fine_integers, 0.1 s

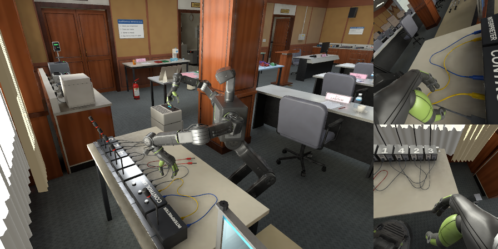R 383 -341 1078, -34 36 -87, 93 0 -37, 44, tips 15 17 124, 24 76 125, 7 77 125, -10 41 66, -21 39 60. L 445 365 892, 3 7 -100, 94 -34 1, 45, tips 15 -17 124, 24 -76 125, 7 -77 125, -10 -40 66, -21 -39 59. Base. Camera 412 1372 1642, -7 -91 -40, -100 8 0
38331,-34112,107782,-19215,-17816,77,4434,1498,1719,12424,2353,7639,12548,653,7668,12521,-951,4057,6593,-2132,3926,5952,44498,36534,89195,-25396,-17852,-1020,4459,1487,-1689,12409,2388,-7640,12533,655,-7656,12520,-968,-4013,6622,-2123,-3876,5947,0,0,0

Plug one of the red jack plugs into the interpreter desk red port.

38292,-34090,107834,-19224,-17832,59,4475,1497,1656,12387,2356,7635,12550,606,7719,12514,-953,4059,6607,-2111,3929,5953,42347,33223,89112,-22033,-21726,-773,4445,1508,-1671,12412,2315,-7673,12564,656,-7691,12512,-969,-4016,6638,-2074,-3894,5919,17,3,0
